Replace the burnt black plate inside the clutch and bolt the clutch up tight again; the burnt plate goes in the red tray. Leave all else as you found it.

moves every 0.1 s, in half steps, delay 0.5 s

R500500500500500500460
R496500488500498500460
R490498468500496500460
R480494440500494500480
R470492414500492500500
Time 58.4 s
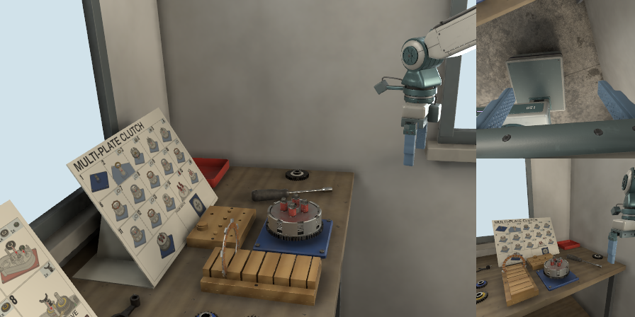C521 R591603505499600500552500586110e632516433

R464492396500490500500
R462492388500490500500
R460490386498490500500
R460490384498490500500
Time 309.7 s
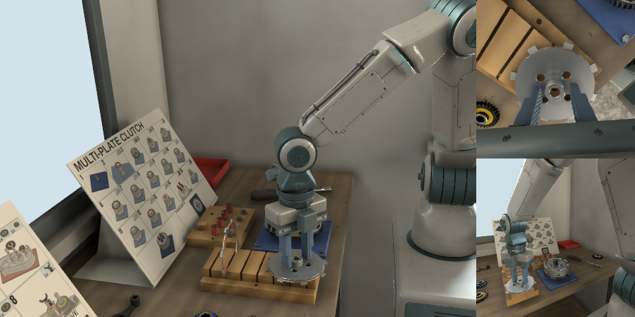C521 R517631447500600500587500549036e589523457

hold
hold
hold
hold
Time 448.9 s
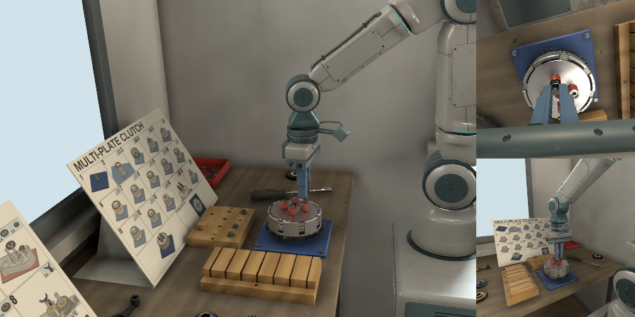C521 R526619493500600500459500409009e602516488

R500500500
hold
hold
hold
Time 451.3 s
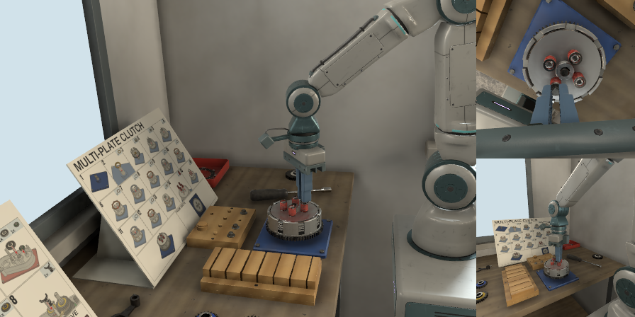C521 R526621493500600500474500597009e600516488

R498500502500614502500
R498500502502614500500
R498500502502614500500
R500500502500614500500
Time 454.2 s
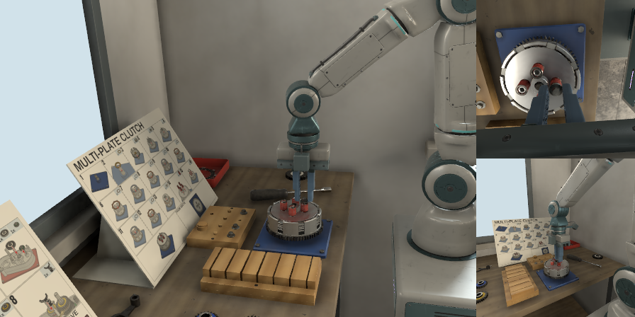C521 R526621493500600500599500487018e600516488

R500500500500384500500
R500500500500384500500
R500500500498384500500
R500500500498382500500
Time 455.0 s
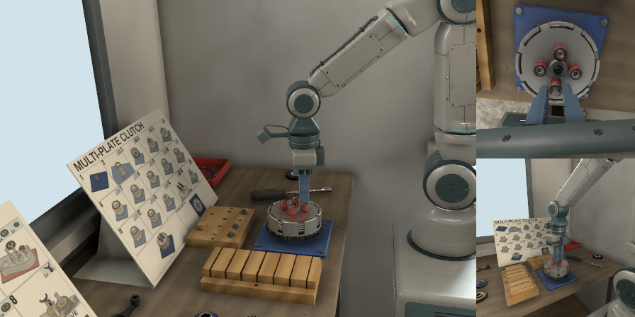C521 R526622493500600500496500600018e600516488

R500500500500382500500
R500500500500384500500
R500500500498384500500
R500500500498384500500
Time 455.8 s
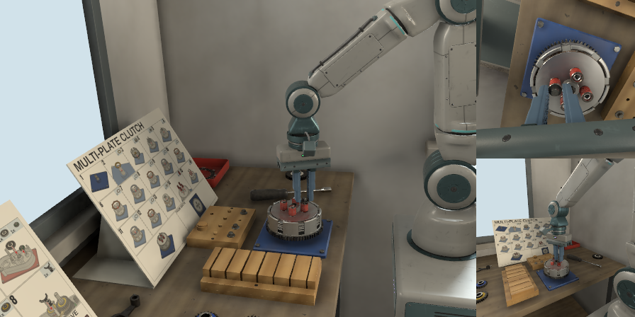C521 R526622493500600500402500479018e600516489

hold
hold
R500498500500528500500
R500498500500574500500
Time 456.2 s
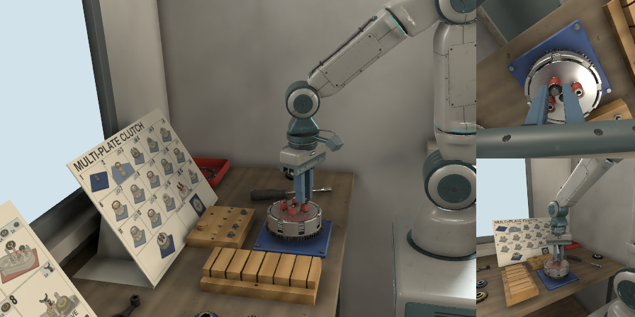C521 R526622493500600500434500425018e600516489

R500500500500604500500
R500500500502614500500
R500498500502616500500
R500498500500618500500
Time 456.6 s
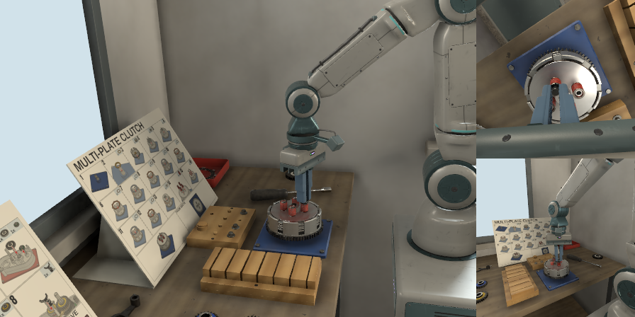C521 R526622493500600500433500426009e600516489

R498500500500618500500
R498500500502616500500
R498500500502616500500
R498500500500618500500
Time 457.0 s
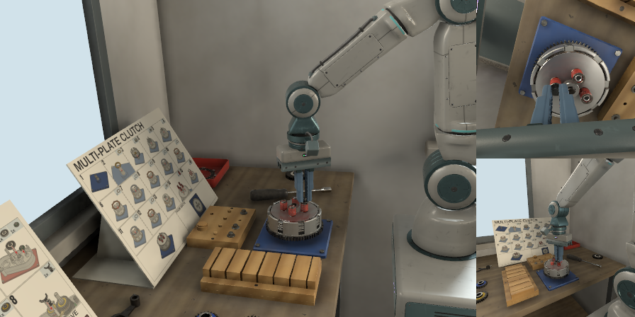C521 R526622493500600500400500493009e600516489

R498500500500618502500
R498500500502618500500
R498500500500616500500
R498500500500616500500
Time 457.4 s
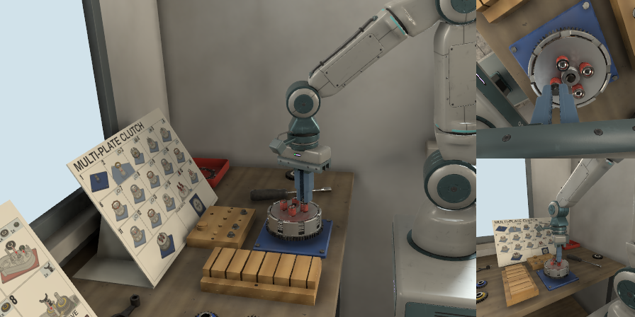C521 R527622493500600500430500572009e600516489

R498500502502618502500
R498500502502618500500
R498500502500616500500
R498500502500616500500
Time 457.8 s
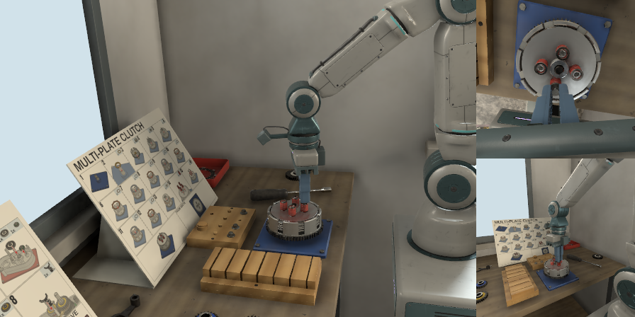C521 R527622493501600500511500599009e600516489

R498500502502618500500
R498500502502618500500
R498500502502618500500
R500500502502616500500
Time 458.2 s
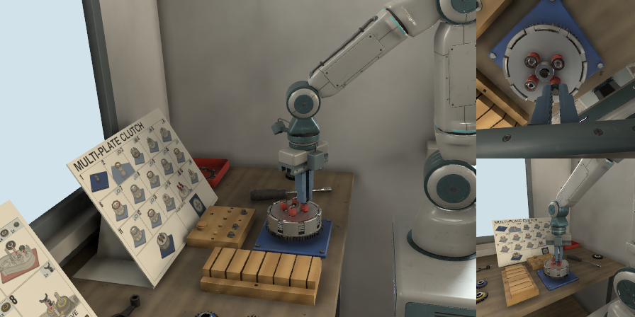C521 R527622493500600500583500556009e600516489

R500500502502616500500
R500500502502618500500
R500498502502592500500
R500498502500544500500
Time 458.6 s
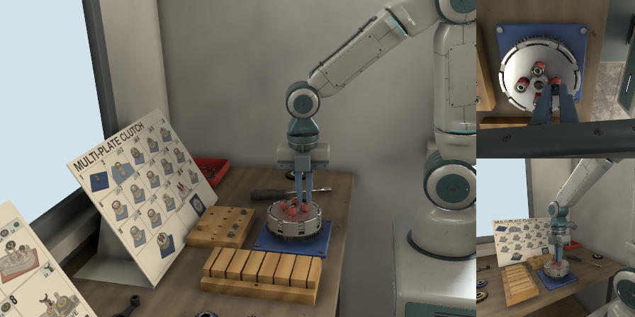C521 R526622493500600500596500472009e600516489

hold
hold
R500498500502500500510
R500498500502500500509
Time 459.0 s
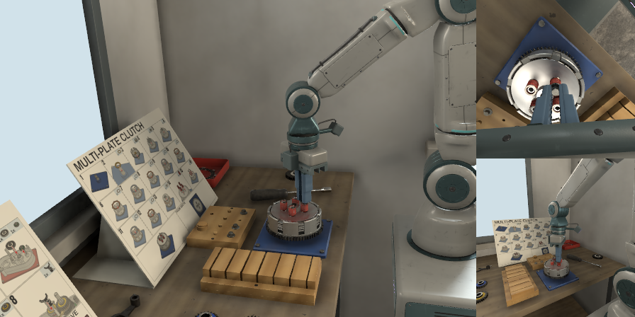C521 R526622493500600500542500409009e600516489

hold
hold
R500502500500492500500
R500500500500452500500
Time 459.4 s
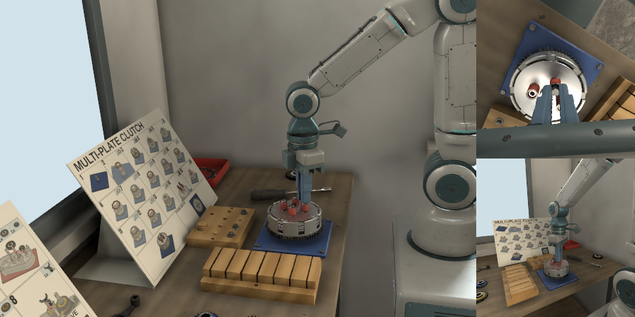C521 R526622493500600499532499405010e600516489

R500500500498408500500
R500500500498388500500
R500500500500384500500
R502500500500382500500
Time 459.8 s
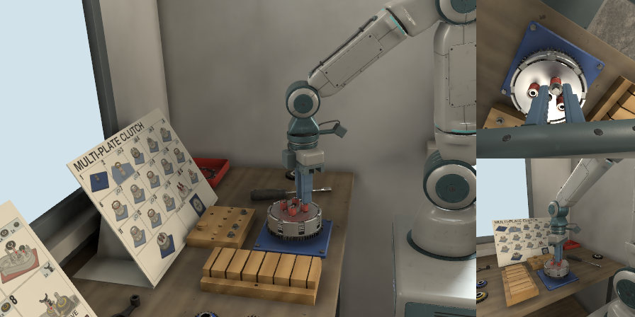C521 R526622493500600500533500406018e600516488

R502500500500382500500
R500500502498384500500
R498500500498384500500
R500500500500384500500
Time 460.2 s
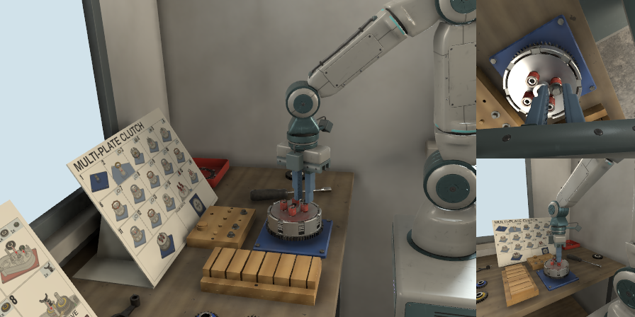C521 R526622493500600500584500446018e600516489

R500500500500382500500
R500500500500382500500
R500500500500384500500
R500500500500384500500
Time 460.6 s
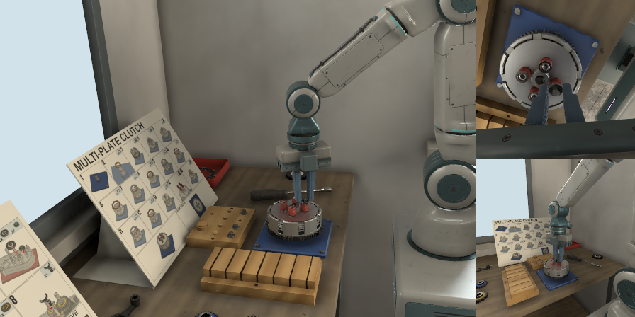C521 R526622493500600500595500530018e600516489

R500500500500382500500
R500500500500382500500
R500500500500384500500
R500500500500384500500
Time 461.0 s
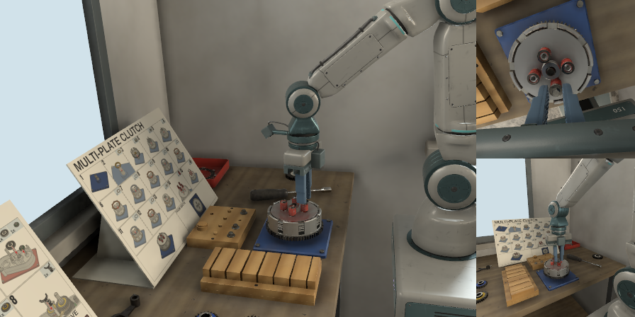C521 R526622493500600500538500592018e600516489

R500500502500384498500
R500498500500382498500
R500500500498382500500
R500500500498384500500
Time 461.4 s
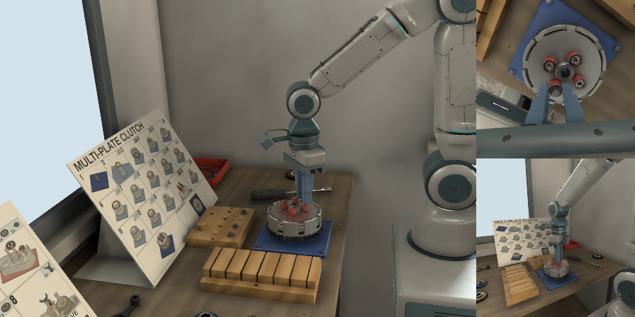C521 R526622493500600500454500589018e600516489

R500500500500384500500
R500500500500382500500
R502500500498390500500
R500500500498432500500
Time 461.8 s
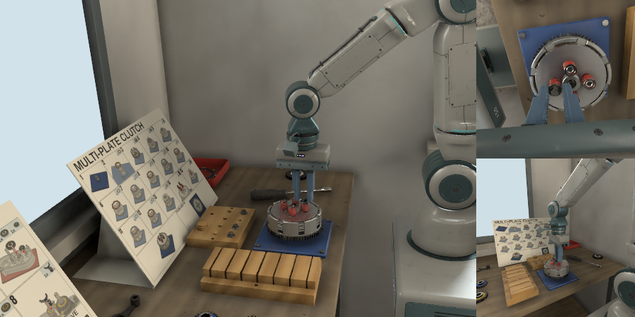C521 R526622493500600500401500511018e600516489

R500500500500476500482
hold
hold
hold
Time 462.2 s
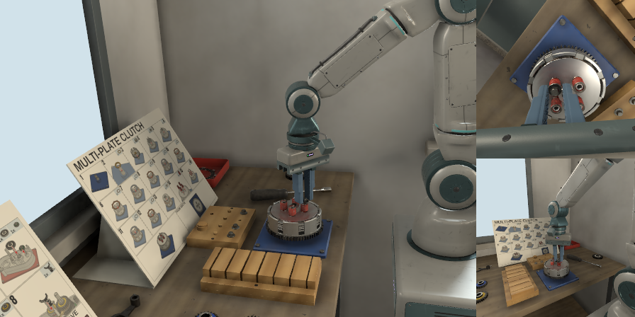C521 R526622493500600500420500439018e600516489

R500500500500508500500
R500500500500548500500
R500500500500592500500
R500500500502612500500
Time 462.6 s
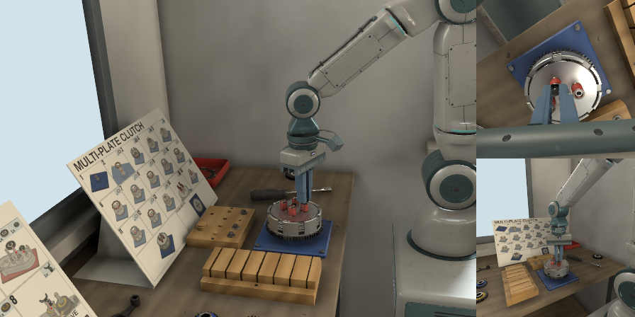C521 R526622493500600500434500425009e600516489

R500500500502616500500
R500500500502618500500
R498500500500618500500
R498500500500616500500
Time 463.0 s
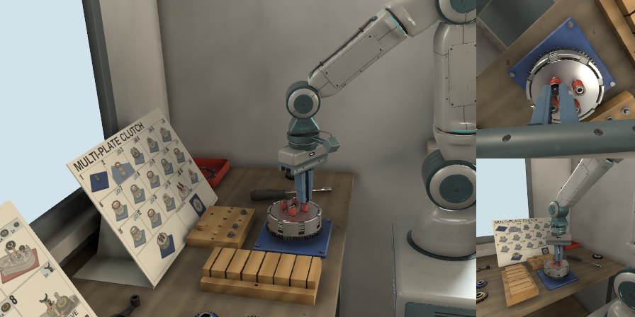C521 R526622493500600500418500443009e600516489

R498500500500616500500
R498500500502618500500
R498500500502618500500
R498500500500616500500
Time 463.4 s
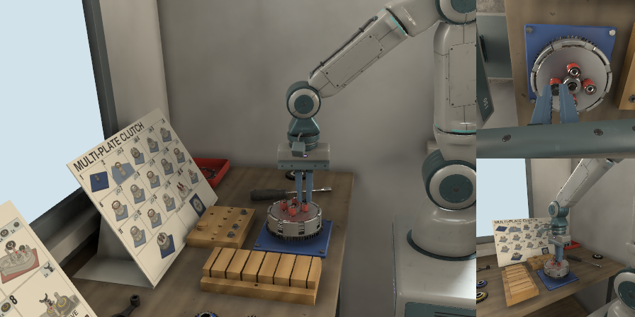C521 R526622493500600500403500526009e600516489

R498500500500616502500
R498500500502618502500
R498500502502618500500
R498500502500616500500
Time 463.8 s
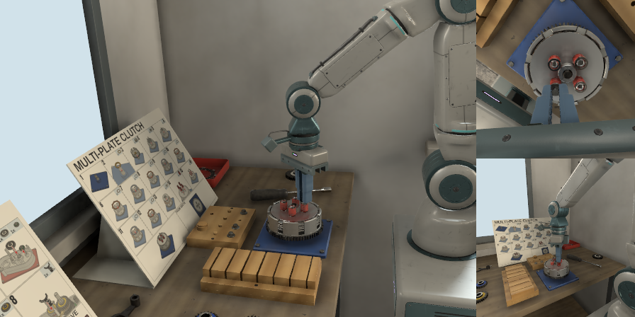C521 R527622493501600500458500591009e600516489

R498500502500616500500
R498500502502618500500
R498500502502618500500
R498500502502618502500
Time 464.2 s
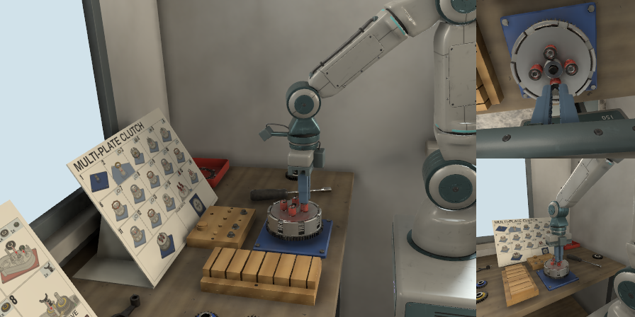C521 R527622493500600500542500591009e600516489

R498500502502616502500
R500500502502616500500
R500500502500618500500
R500500502502618500500
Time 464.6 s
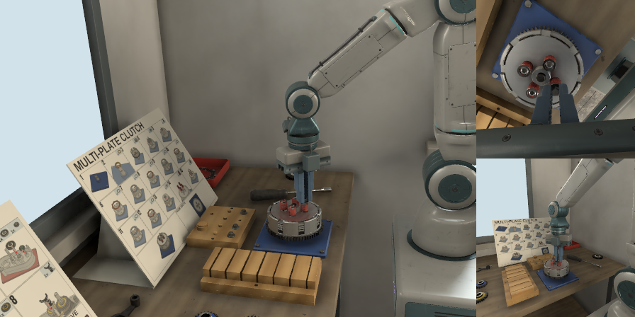C521 R526622493501600500597499526009e599516489

R500500500502608500500
R500500500500568500500
R500498500500526500500
hold
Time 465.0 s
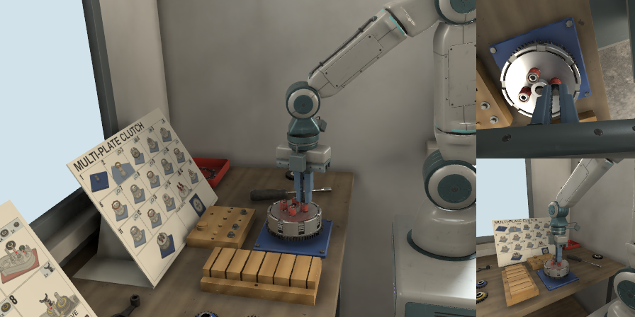C521 R526622493500600500582500443009e600516489

hold
hold
hold
hold
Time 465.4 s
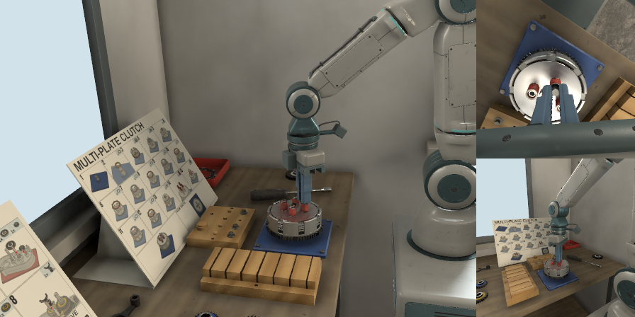C521 R526622493500600500532500405009e600516489

hold
hold
R500498500500500500510
R500498500500500500509
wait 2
R500500500500474500500
R500500500500428500500
R500500500500394500500
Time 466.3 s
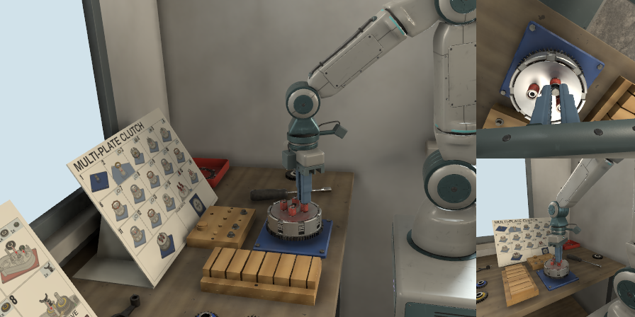C521 R526622493500600500532500405019e600516489

R500500502500384500500
R500500502498384500500
R500500500498384500500
R500500500500382500500
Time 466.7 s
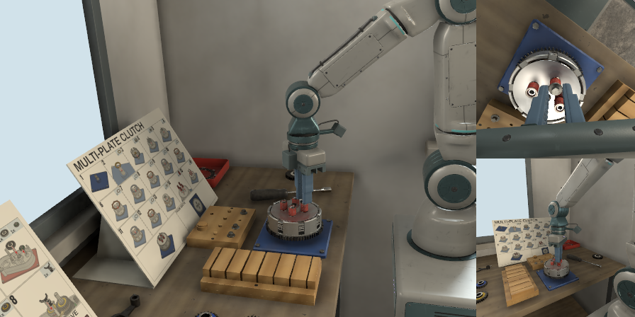C521 R526622493500600500545500411018e600516489

R500500500500382500500
R500500500498384500500
R500500500498384500500
R500498500500382500500
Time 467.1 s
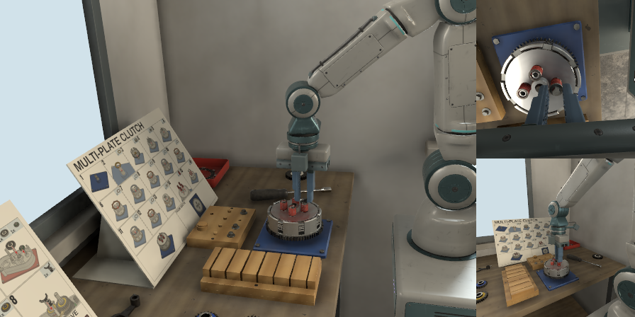C521 R526622493500600500599500486018e600516489

R500498500500382500500
R500500500500384500500
R500500500500384500500
R502500500500382500500
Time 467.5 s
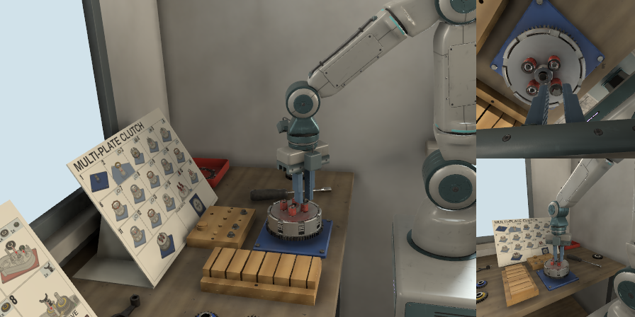C521 R526622493500600500581500559018e600516489

R500500500500382500500
R500500500500384500500
R500500500500384500500
R500500500498384500500
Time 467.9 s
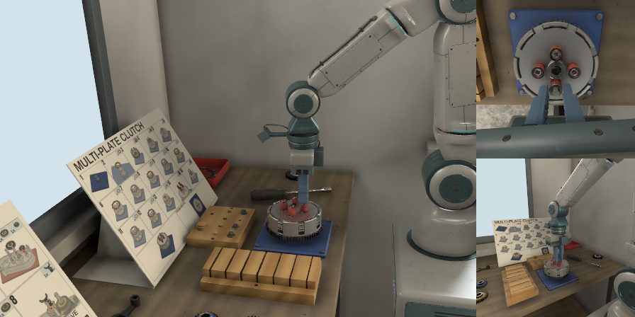C521 R526622493500600500507500600018e600516489

R500500500498382500500
R500500500500382500500
R500500500500384500500
R500500500500384500500
